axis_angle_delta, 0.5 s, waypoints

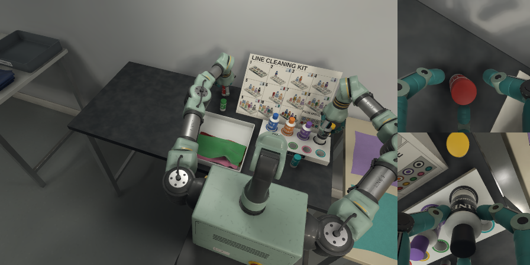R 591 -242 108, 1 -1 -100, -88 -48 0, 37, tips 0 -27 146, 23 13 146, -22 13 146. L 776 269 55, 40 3 -91, 79 -52 33, 55, tips 0 36 147, 31 -18 146, -31 -17 146. Base. Camera -291 33 946, 61 22 -76, 35 -94 0

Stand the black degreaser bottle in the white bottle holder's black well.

right position: 0.0 0.0 -0.6; gripper: 2.2; thumb: 0.0 1.8 -0.8; index: -2.1 -1.4 -1.1; middle: 2.1 -1.4 -1.2
left position: 0.0 0.0 0.0; gripper: 5.6; thumb: 0.0 0.0 0.0; index: 0.0 0.0 0.0; middle: 0.0 0.0 0.0
base: 0.0 0.0 0.0
